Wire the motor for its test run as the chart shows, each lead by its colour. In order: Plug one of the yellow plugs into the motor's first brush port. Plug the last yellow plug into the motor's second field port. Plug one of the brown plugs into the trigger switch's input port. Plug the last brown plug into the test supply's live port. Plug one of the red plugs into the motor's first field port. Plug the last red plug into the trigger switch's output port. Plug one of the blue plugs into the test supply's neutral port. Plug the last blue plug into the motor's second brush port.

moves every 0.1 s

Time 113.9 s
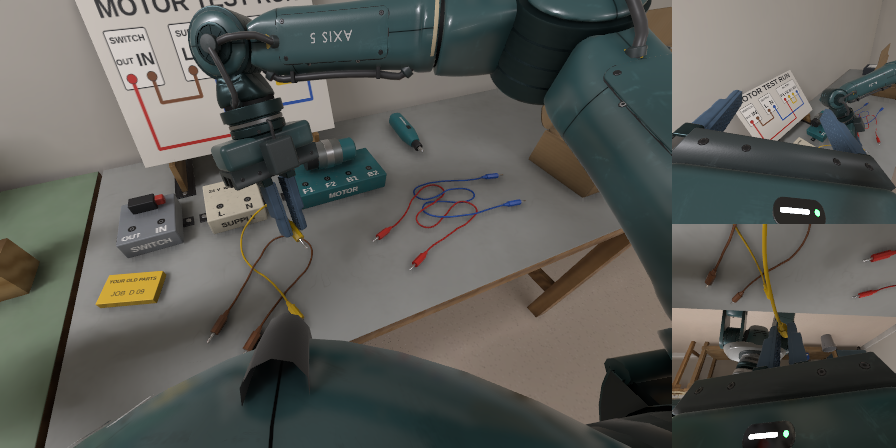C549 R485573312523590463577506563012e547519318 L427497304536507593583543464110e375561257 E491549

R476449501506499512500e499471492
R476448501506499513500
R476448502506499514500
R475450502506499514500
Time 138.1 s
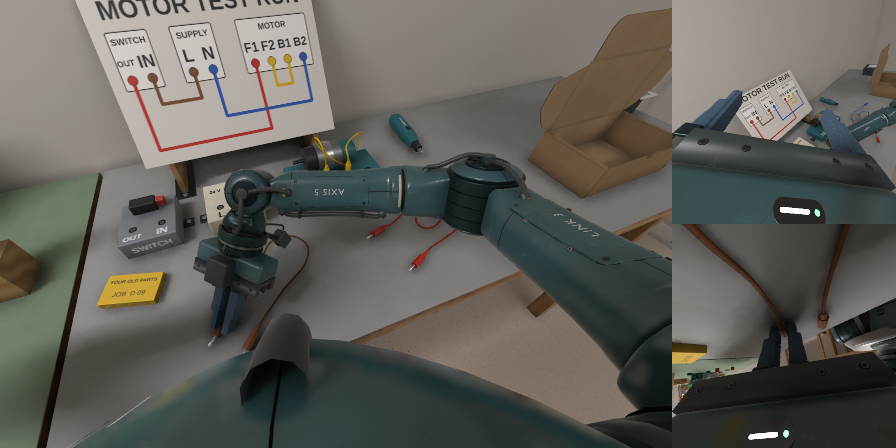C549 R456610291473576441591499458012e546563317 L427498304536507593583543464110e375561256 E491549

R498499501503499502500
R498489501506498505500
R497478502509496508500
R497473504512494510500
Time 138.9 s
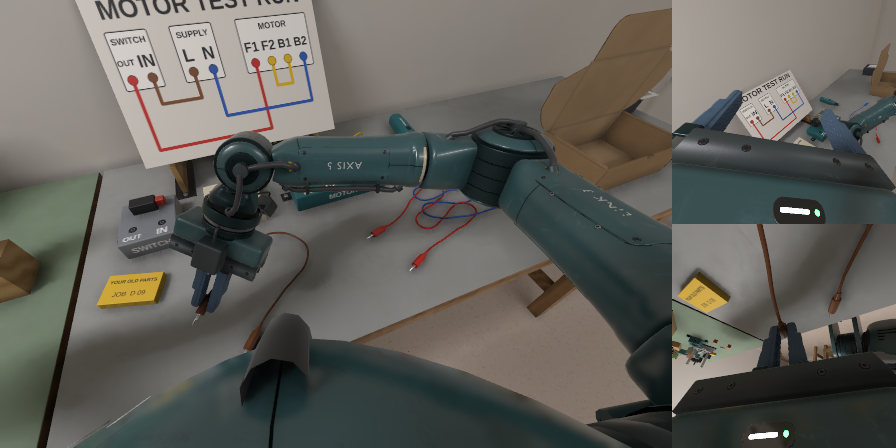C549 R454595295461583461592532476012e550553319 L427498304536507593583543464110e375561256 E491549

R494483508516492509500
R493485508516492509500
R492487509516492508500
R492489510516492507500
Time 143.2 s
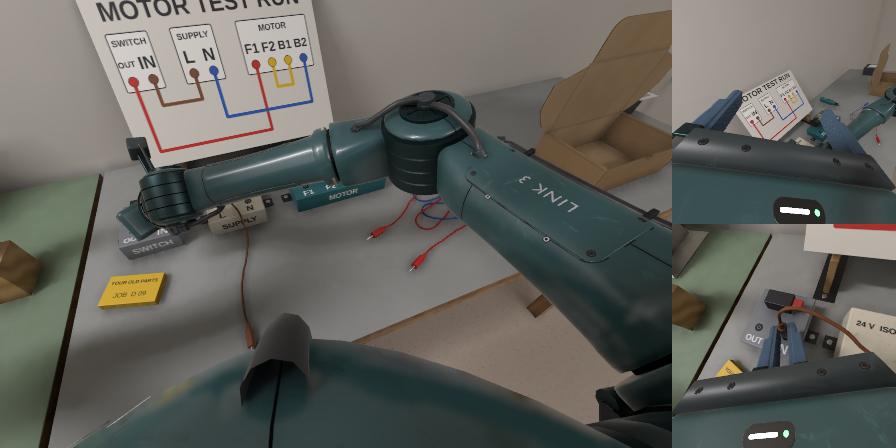C549 R418597339440565547562500579012e524542314 L427498304536507593583543464110e375562256 E491549

R500509500
hold
R500504500
hold
R500505500
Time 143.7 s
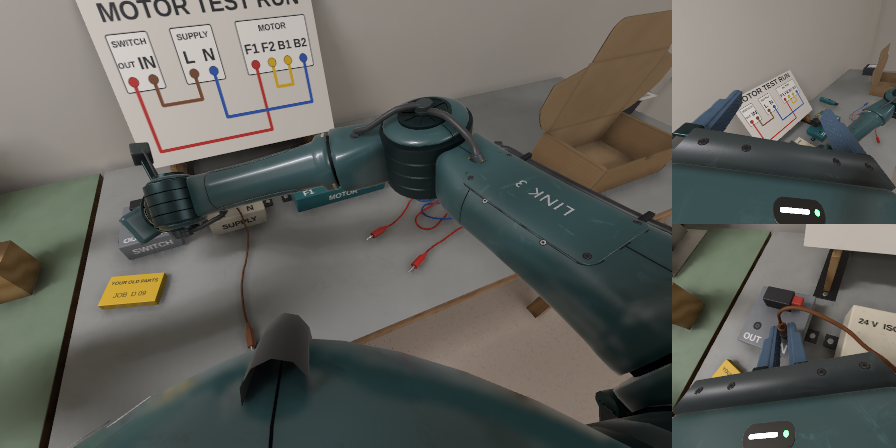C549 R418599339440564548562500579012e524544314 L427498304536507593583543464110e375562256 E491549

R500511500499500498500
R500517500
R500519500498500498500
R500519500497500497500e494504497
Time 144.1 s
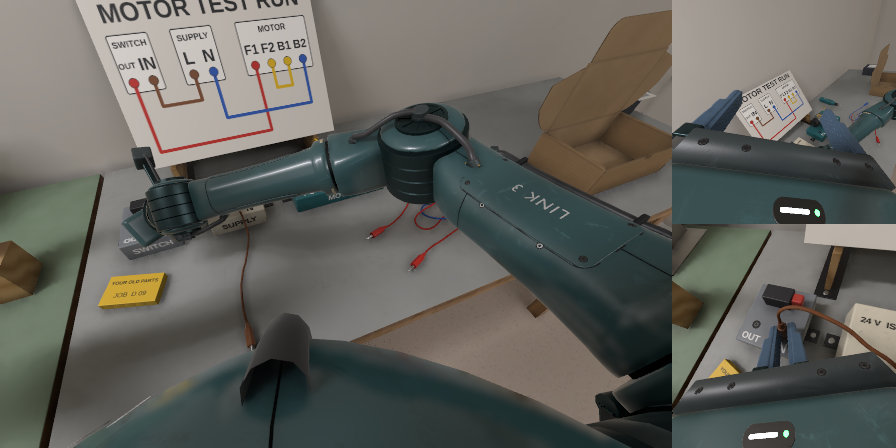C549 R417600339439564548562500579012e523545314 L427498304536507593583543464110e375562257 E491549

R500520500
hold
hold
hold
R500509500498500497500
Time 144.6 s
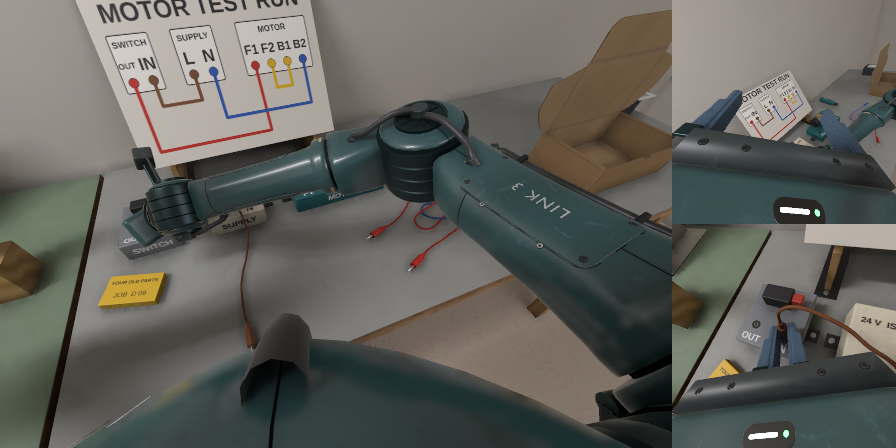C549 R417600339439564548562500579012e523544314 L427498304536507593583543464110e375563257 E491549

R500500500499500498500
R500498500499500499500
hold
hold
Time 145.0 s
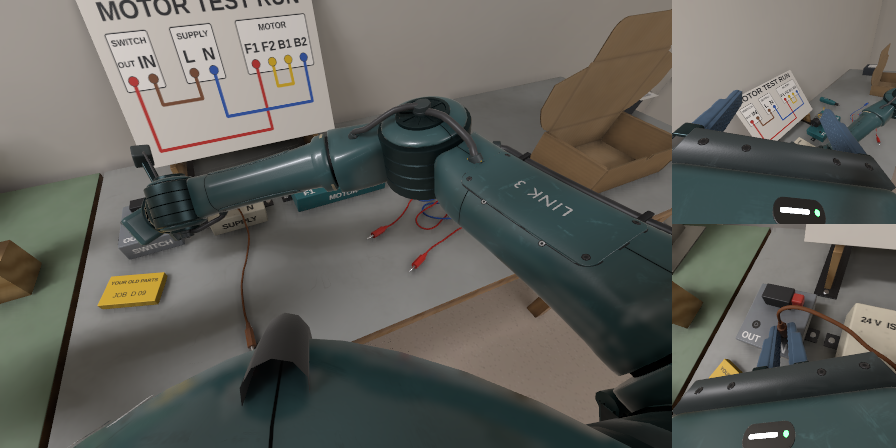C549 R418600339440565547562500579012e523544314 L427498304536507593583543464110e375562256 E491549

hold
R500498499500500500516
hold
hold
hold
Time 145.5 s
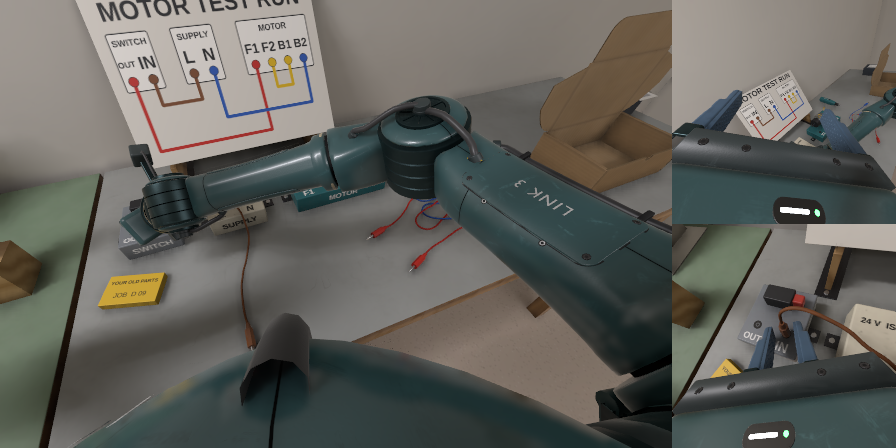C549 R418599339440565547562500579028e523543314 L427498304536507593583543464110e375562256 E491549

R502500500
R510494493498500499500
R519488484495500498500
R527485477490501496500
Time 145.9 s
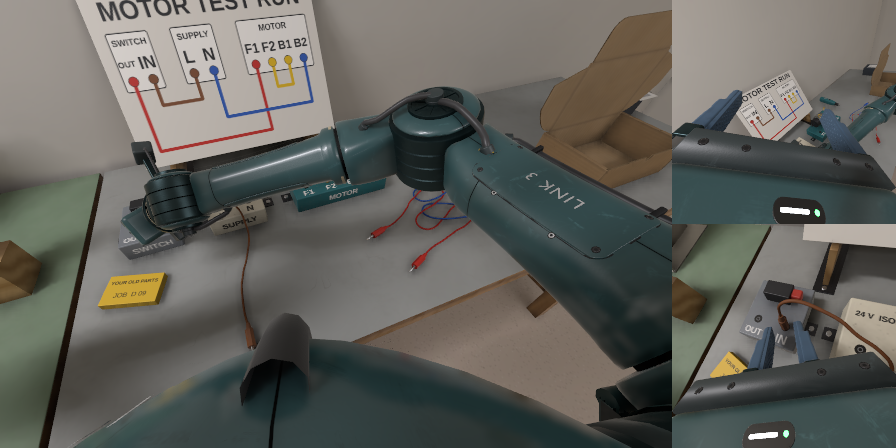C549 R422597335441567545562502579028e527541315 L427498304536507593583543464110e376562256 E491549

R530486473485501494503e522479508 Le499500500
R528489472483502493500
R525492474482502492500
R523495477482503492500
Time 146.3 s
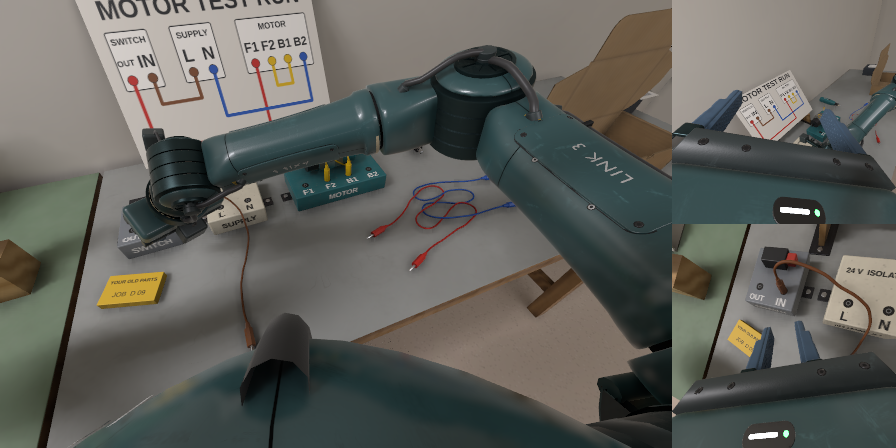C549 R434591325449581530565513575031e535533318 L427498304536507593583543464110e375562256 E491549

R521496479483503491504
R520497479483503491500
R519497479483503490500
R519498480483503490500
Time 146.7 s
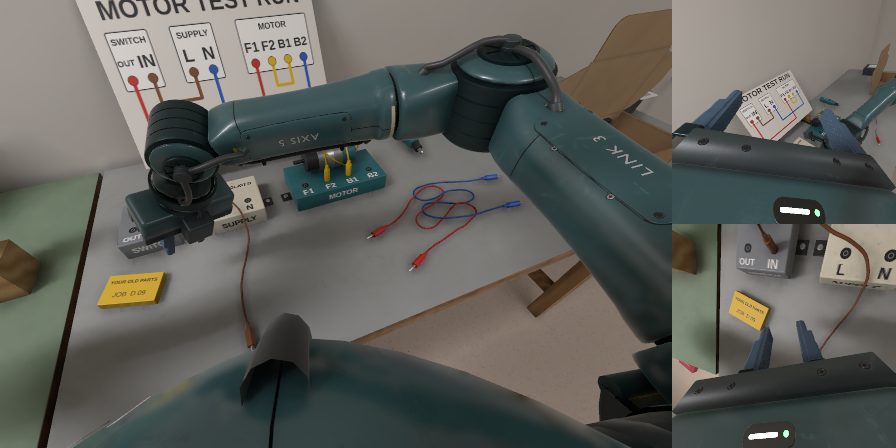C549 R442590316461592511570522568035e538532319 L427498304536507593583543464110e375562256 E491549

R519498480484503490504
R518497480485504490500
R518497481485504489500
R518498481485503488500
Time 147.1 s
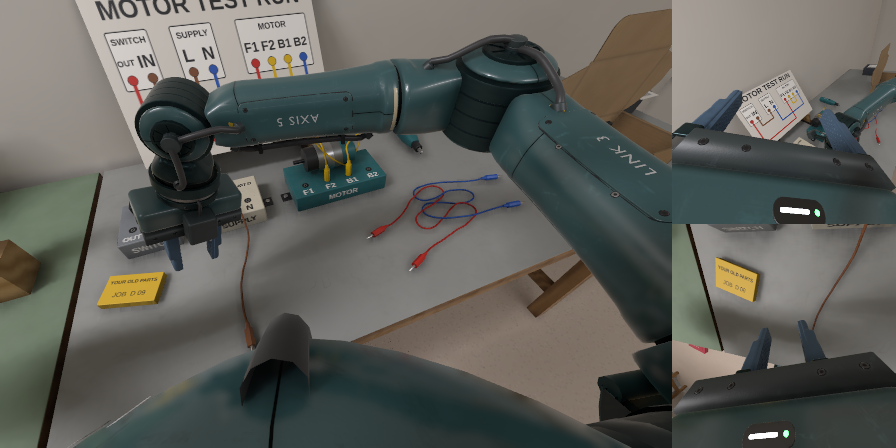C549 R450588308475597491577525558039e539532319 L427498304536507593583543464110e375562256 E491549

R517500482485503488500
R517501482486504488500
R517503483486504487500
R516505483486504487500
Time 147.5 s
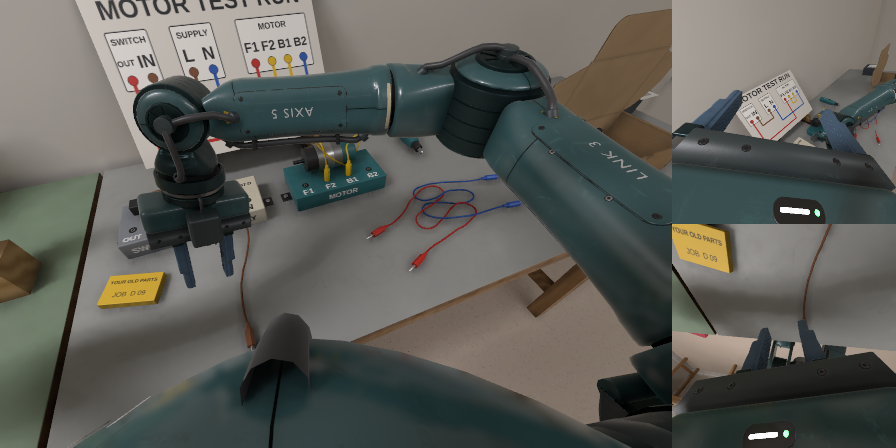C549 R458589300492596472584522549039e537534319 L427498304536507593583543464110e375562256 E491549

R515507484487503487500
R514509485487503486500
R513510486488503486500
R513513486488503486500
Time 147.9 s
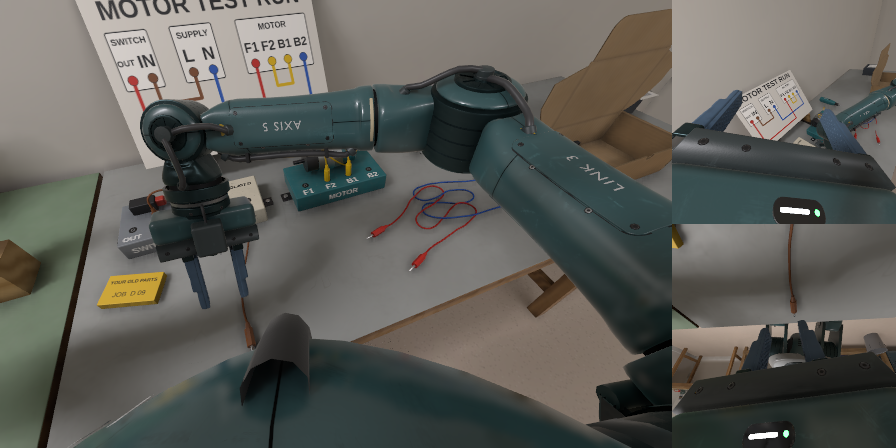C549 R464592294508589454590513541039e534539318 L427498304536507593583543464110e375562256 E491549

R512515488489503486500
R510514490491502488500
R507512493493502490500
R504508496496501494500
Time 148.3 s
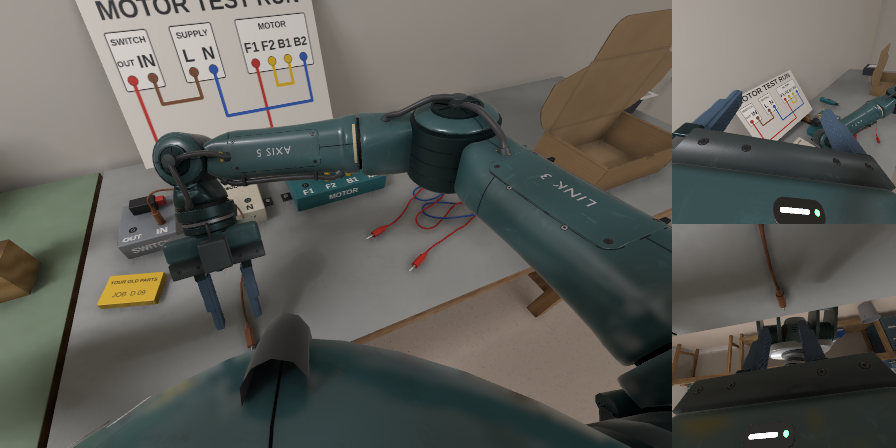C549 R468597289521579442593502537039e531545317 L427498304536507593583543464110e375562256 E491549

R502505498498500497500
R501502499499500499500
hold
R500500500
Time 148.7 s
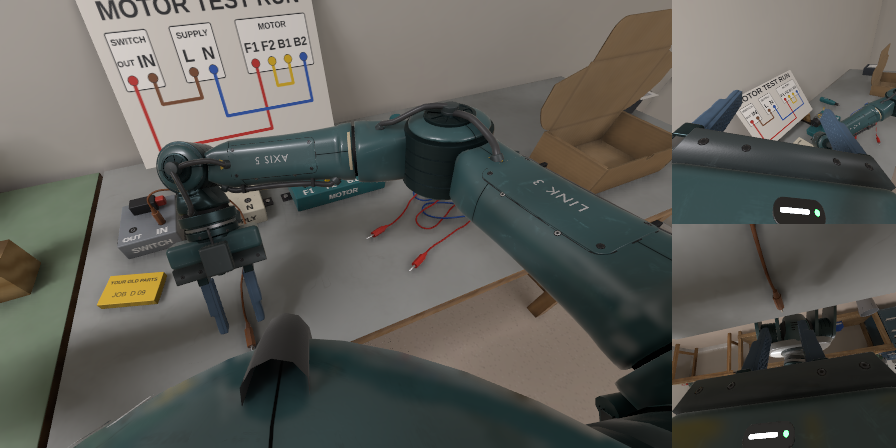C549 R468599289524577440593500537039e530546316 L427498304536507593583543464110e375562256 E491549

hold
hold
R500509499500501500489
R500517499500502500500
R500522499500503500500
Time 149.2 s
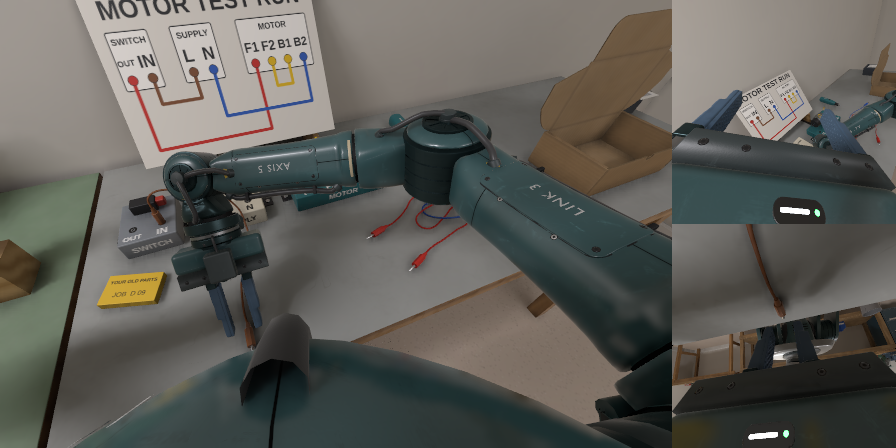C549 R468603288522577440594500535028e530548316 L427498304536507593583543464110e375562256 E491549

R500521499
R500518500500501500500
R500514500
R500509500
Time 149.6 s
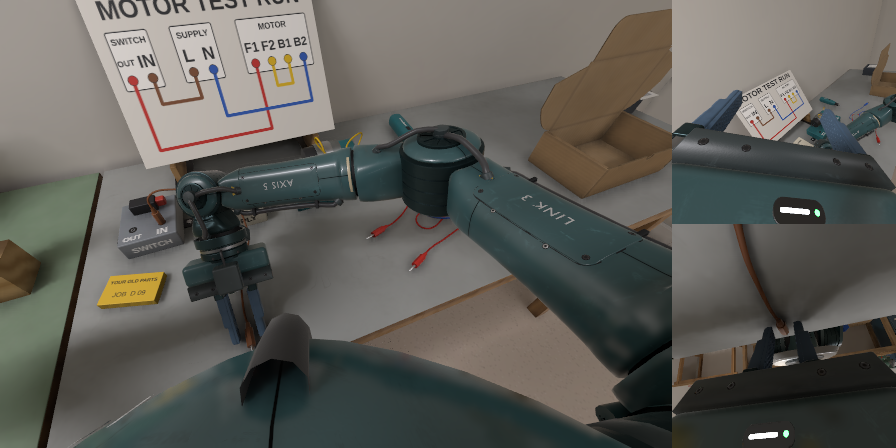C549 R468610288522577439594500534028e530552315 L427498304536507593583543464110e375562256 E491549

R500505500
R500503500
hold
hold
R500503500500500500472
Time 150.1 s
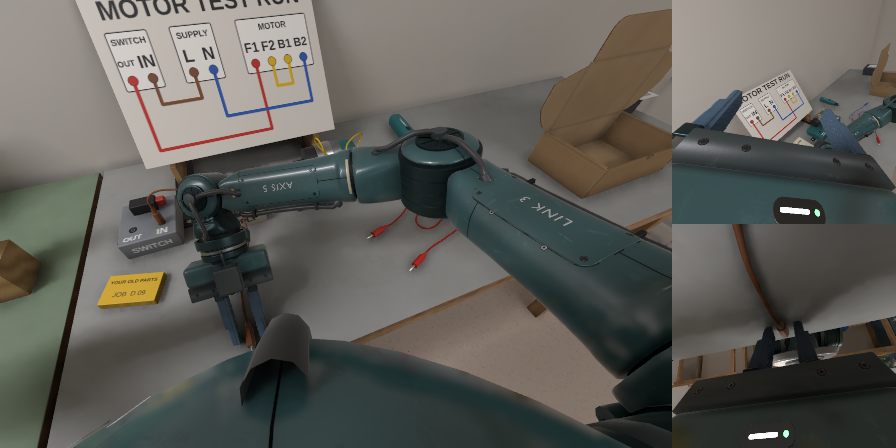C549 R468611288522576439594500534028e530552315 L427498304536507593583543464110e375562256 E491549

hold
hold
hold
hold
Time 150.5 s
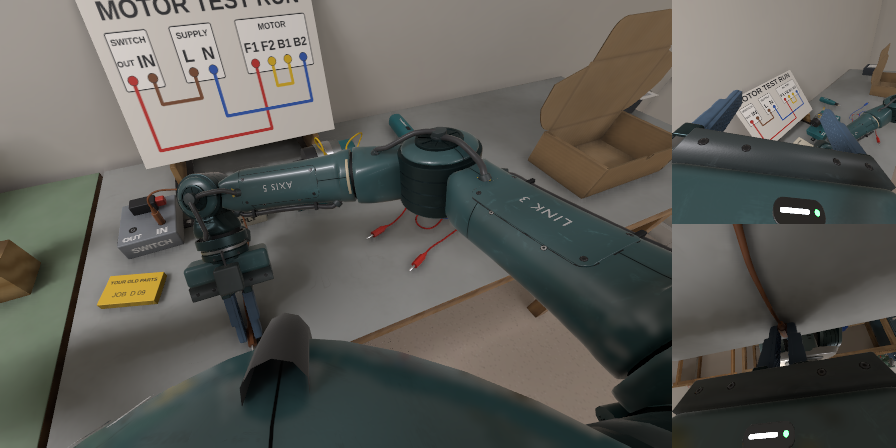C549 R469611288522576439594499534011e530552315 L427498304536507593583543464110e375562256 E491549

hold
R499496499502500502500
R498484499506499504500
R497471501510497507500
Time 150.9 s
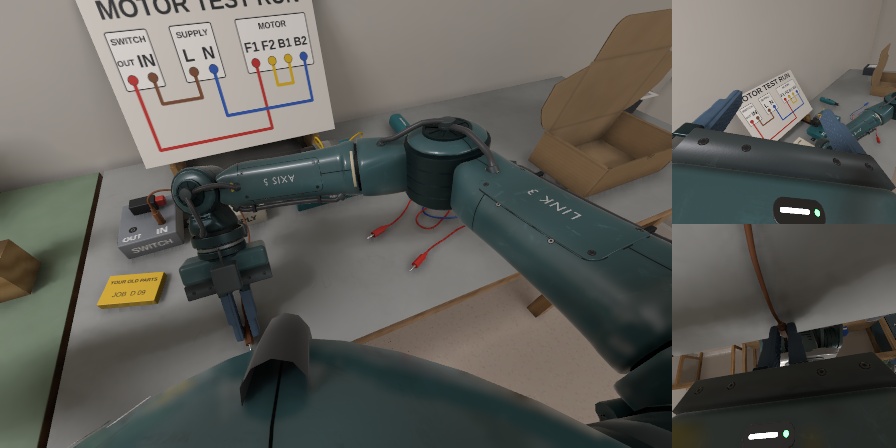C549 R468606288520581444594501535011e531550316 L427498304536507593583543464110e375562256 E491549

R495465503513495509500
R494465505514495511500
R492468506515495511500
R491472508515495511500
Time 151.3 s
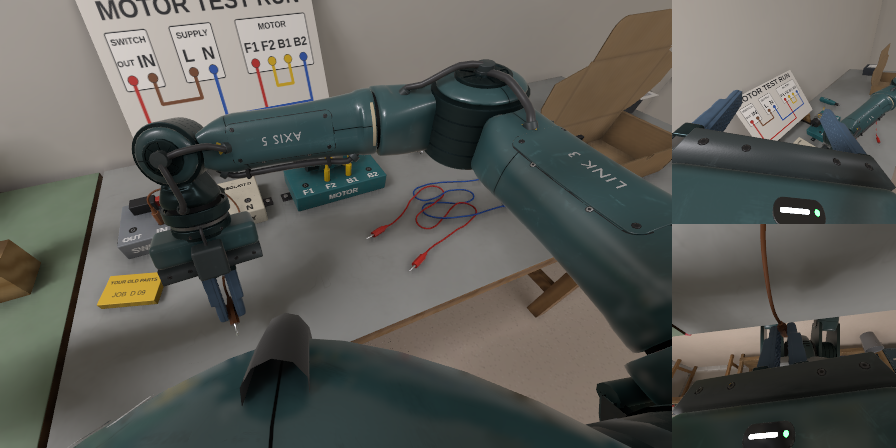C549 R465592290510593464590507543011e534537318 L427498304536507593583543464110e375562256 E491549

R488477509515495511500
R485483511515494511500
R481489514516494511500
R481495517516495511500
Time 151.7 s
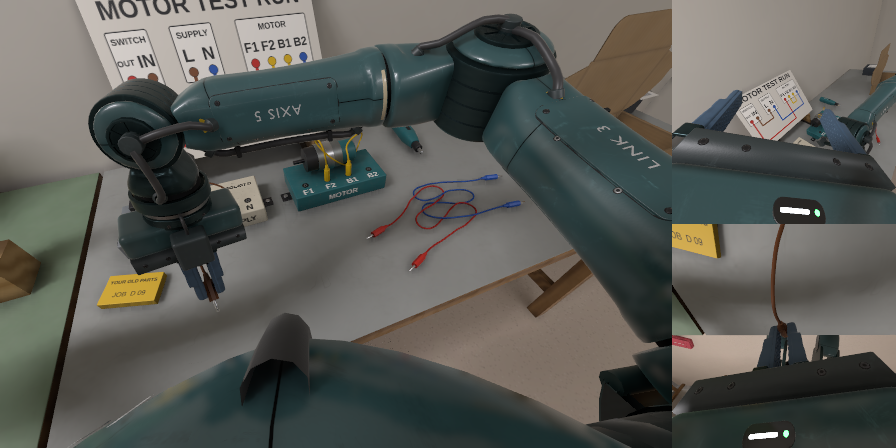C549 R458586296496599486585511552011e535528318 L427498304536507593583543464110e375562256 E491549

R483499522516495511500
R487502526515495511500
R490502529515495512500
R494503530516495512500
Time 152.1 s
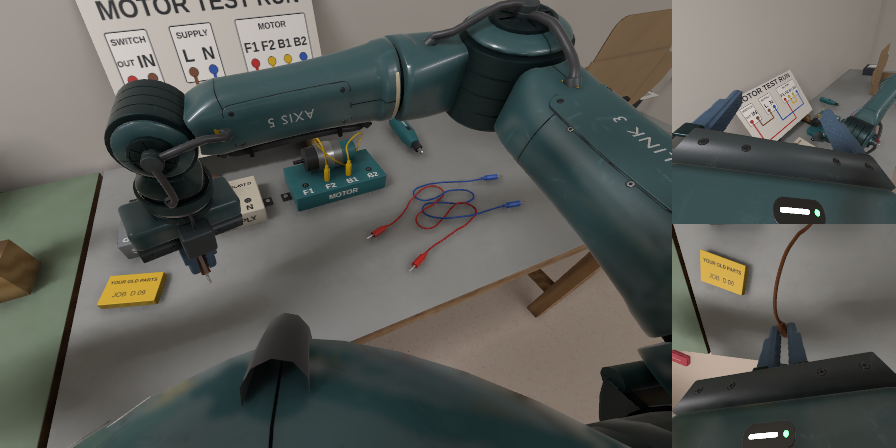C549 R453587307480598507579512561011e537526318 L427498304536507593583543464110e375562256 E491549

R497503532516495511500
R498503532516495511500
R499503533516494511500
R500503534516494511500e520501503
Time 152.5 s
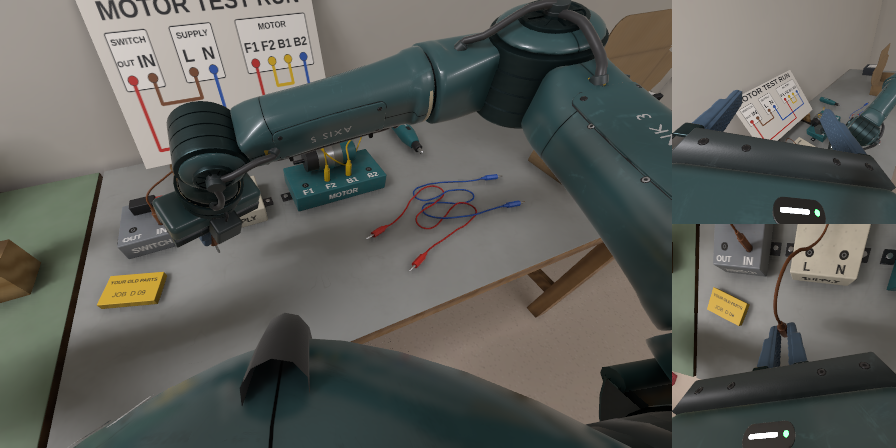C549 R452588320463589527571509569011e545526319 L427498304536507593583543464110e375562256 E491549

R500503534516495511500
R500503534516495511500
R500503534515495511500
R501502531514495510500
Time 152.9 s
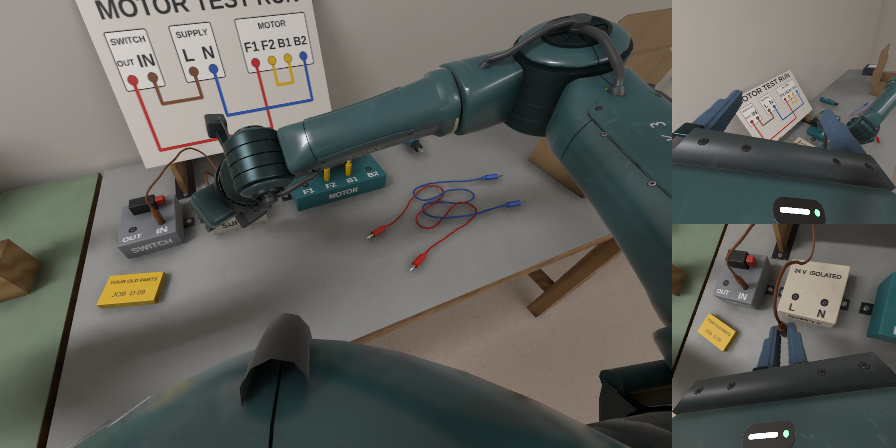C549 R452589334447574541565504576011e553529321 L427497304536507593583543464110e375561256 E491549

R500502525512496508500
R500501517508498506500
R500501511505499504500
R500500506503499502500
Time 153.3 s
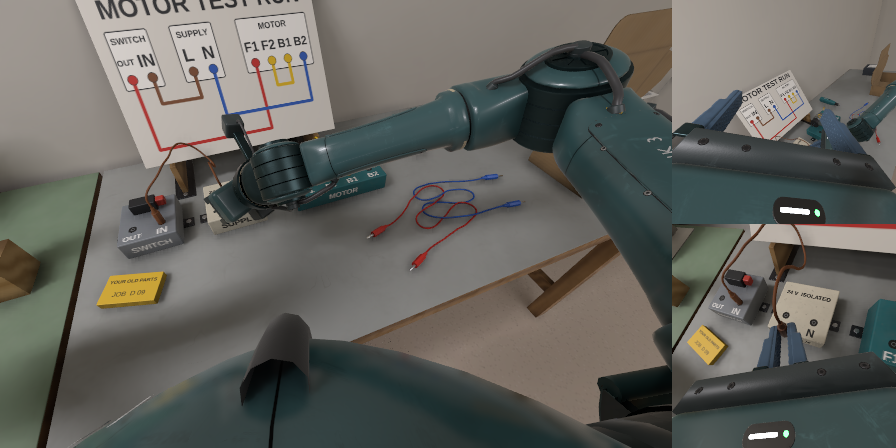C549 R452590341440565547562500579011e558534321 L427497304536507593583543464110e375561256 E491549

R500500503e501499500
R500500501501500501500e500497500
Re501498500
R500500500500500500500
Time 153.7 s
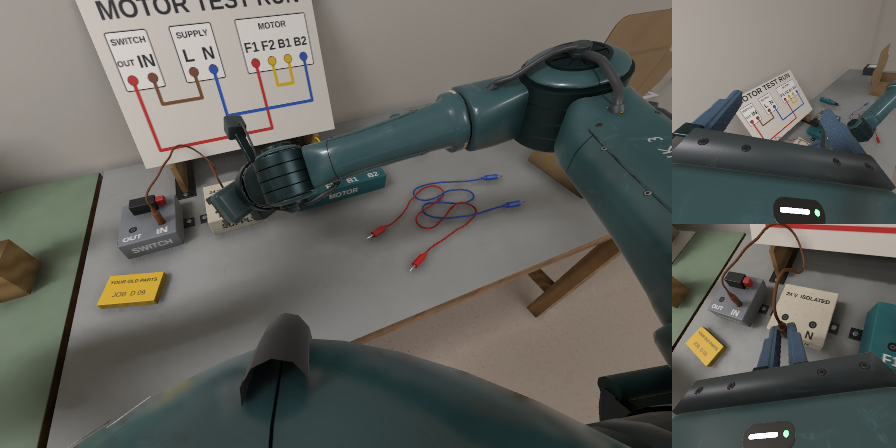C549 R452590341439564548562500579011e558534321 L427498304536507593583543464110e375561256 E491549

hold
hold
hold
R493503505
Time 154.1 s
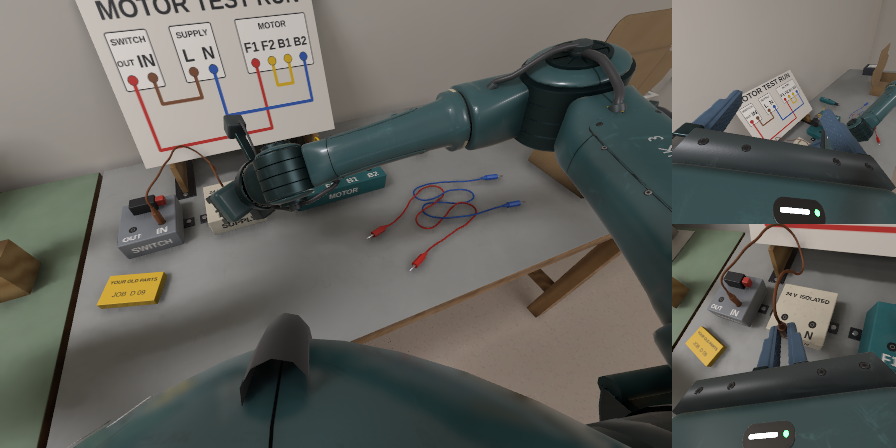C549 R452590342440564547562500579011e558533321 L427498304536507593583543464110e375561256 E491549

R486505511
R482507514
R483507514
R486507511
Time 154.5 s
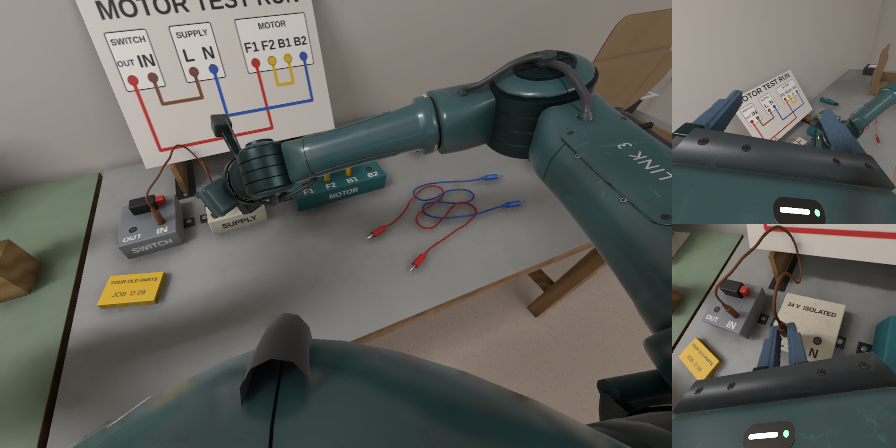C549 R445593347440564547562500579011e551536321 L427498304536507593583543464110e375561256 E491549

R490507507
R495508504
R499508502
R500510500
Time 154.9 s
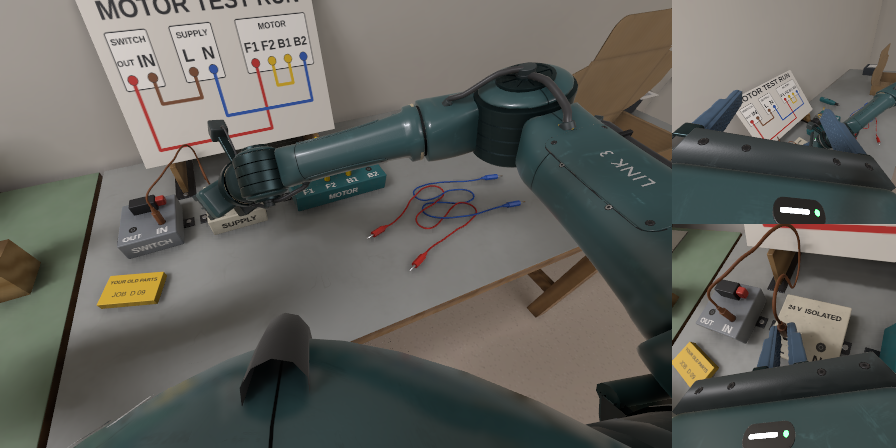C549 R443596349440564547562500579011e548538321 L427498304536507593583543464110e375561256 E491549

R500512500
R500509500
hold
hold
R500510500499500499500
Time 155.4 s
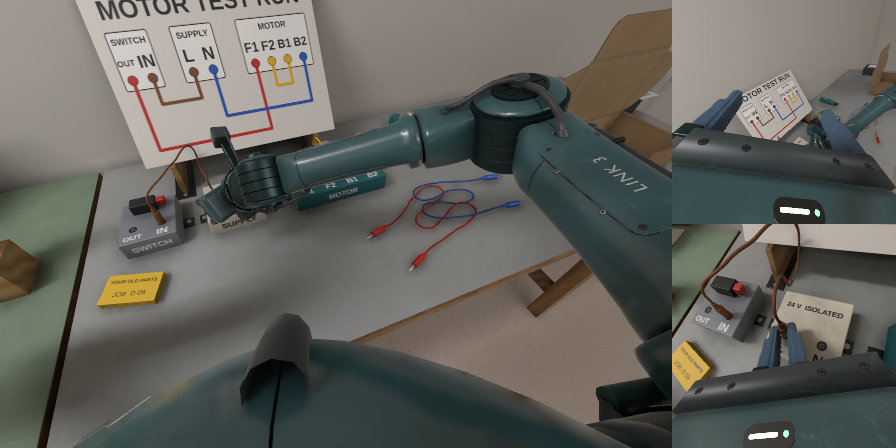C549 R443598349440564548562500579011e548541321 L427498304536507593583543464110e375561256 E491549

R500516500498500498500e495503499
R500519500
R500519500497500497500
hold
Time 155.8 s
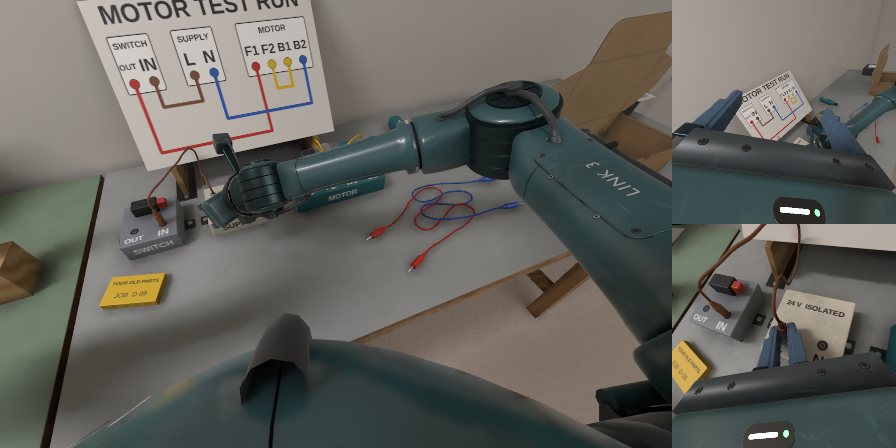C549 R442601350439563548562500579011e547542321 L427499304536507593583543464110e375563257 E491549

hold
R500509500498500498500
R500500499499500499500
R500498499
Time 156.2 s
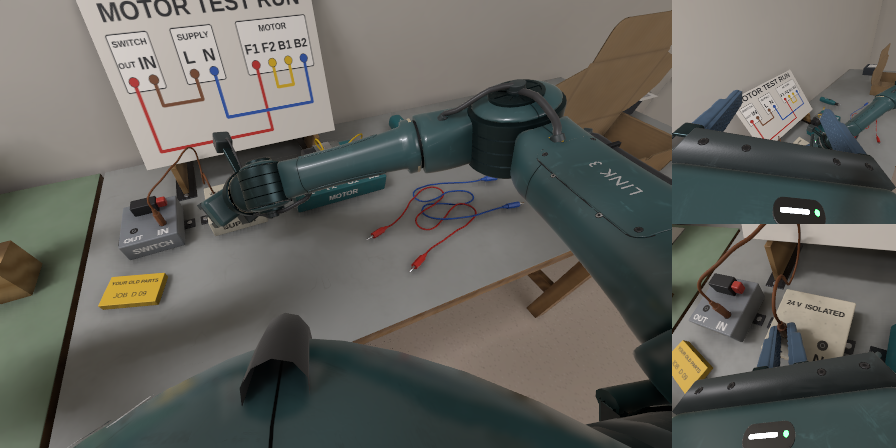C549 R443600349439564548562500579011e548542320 L427499304536508593583543464110e376563256 E491549

hold
hold
hold
R500498499500500500516
hold
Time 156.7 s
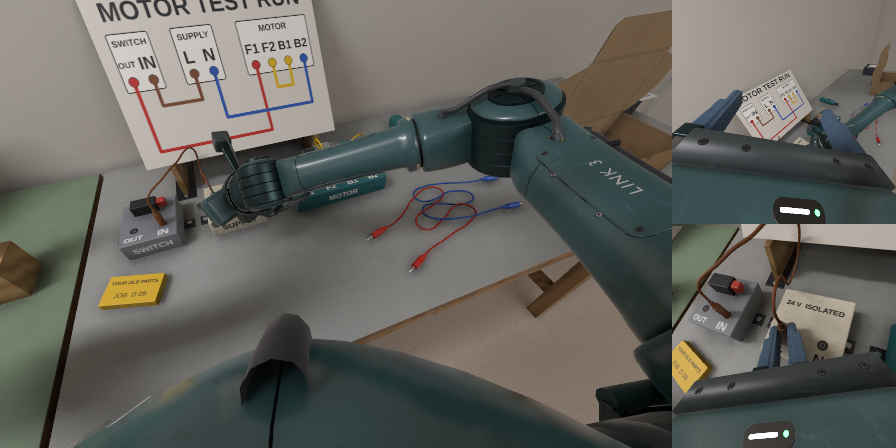C549 R443600349440564547562500579014e548542321 L427499304536507593583543464110e376562256 E491549

hold
hold
R502500500
R511494493497501501500
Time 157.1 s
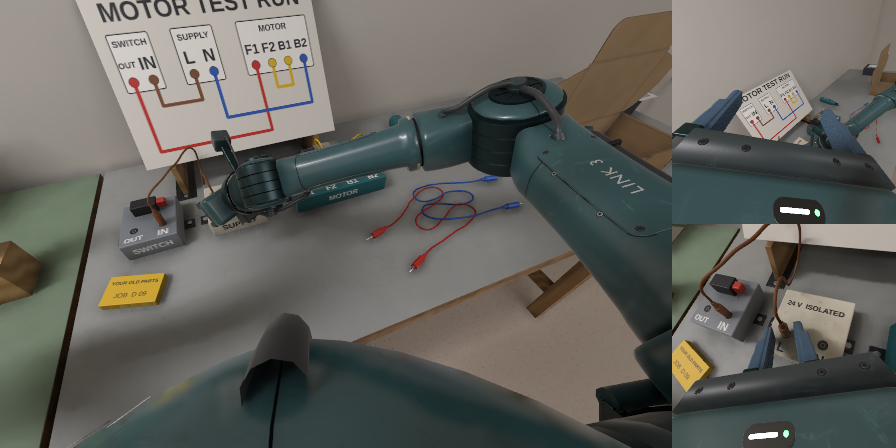C549 R443600349440564547562500579027e548541321 L427499304536507593583543464110e376563256 E491549

R520488486493503503500e523491502 Le499500500
R528486484489505505500e532490502
R531487486485506506500
R531490490483507506500
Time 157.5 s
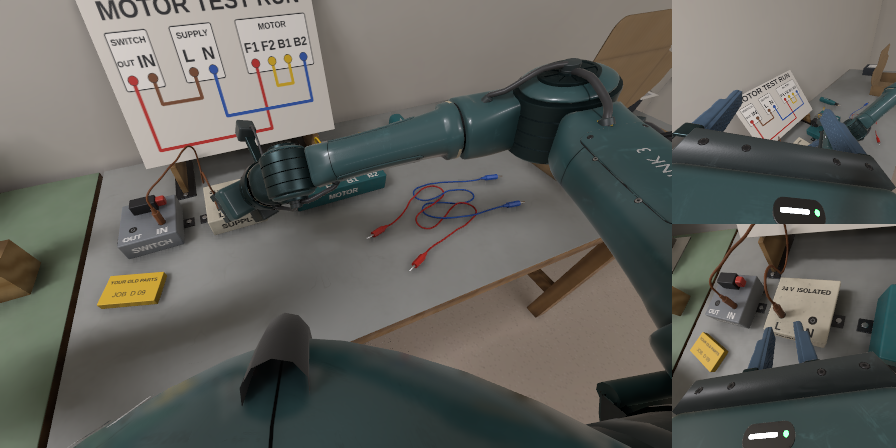C549 R454594343439567542566515574027e560537321 L427498304536507593583543464110e375562256 E491549

R529492493483508505503
R526495495483508505500
R525496496482508505500e527495495 Le500499500
R524497497482508504500
